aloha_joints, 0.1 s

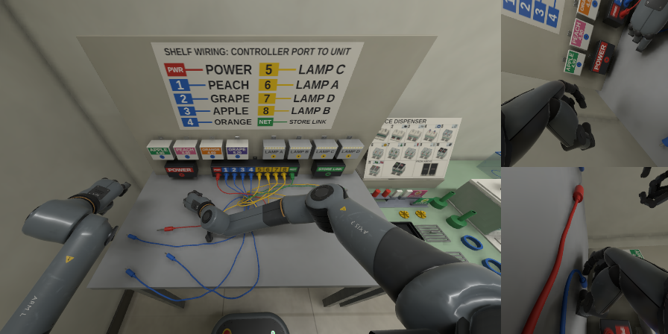R joints 65 10 -106 70 -24 -42 68, 562 207 7, 77 -2 -64, 22 95 23, 16, tips 16 24 107, 26 69 109, 6 44 75, -13 40 66. L joints -25 40 8 136 9 -59 -2, 459 438 163, 29 52 -81, -95 26 -18, 16, tips 18 -24 108, 26 -69 109, 6 -44 75, -13 -41 67. Torso joints 704. Base. Camera 131 -2 622, 71 -2 -70, -3 -100 0
[-0.436, 0.704, 0.142, 2.382, 0.157, -1.036, -0.029, 0.17, 0.018, -0.024, 0.108, 0.026, -0.069, 0.109, 0.006, -0.044, 0.075, -0.013, -0.041, 0.067, 1.140, 0.174, -1.845, 1.221, -0.422, -0.738, 1.186, 0.16, 0.016, 0.024, 0.107, 0.026, 0.069, 0.109, 0.006, 0.044, 0.075, -0.013, 0.040, 0.066, 0.704, 0.000, 0.000, 0.000]

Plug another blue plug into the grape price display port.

[-0.431, 0.706, 0.140, 2.377, 0.159, -1.036, -0.029, 0.17, 0.018, -0.024, 0.108, 0.026, -0.069, 0.109, 0.006, -0.044, 0.075, -0.013, -0.041, 0.066, 1.128, 0.170, -1.845, 1.196, -0.454, -0.715, 1.212, 0.17, 0.018, 0.024, 0.107, 0.026, 0.069, 0.109, 0.006, 0.044, 0.074, -0.013, 0.040, 0.067, 0.704, 0.000, 0.000, 0.000]
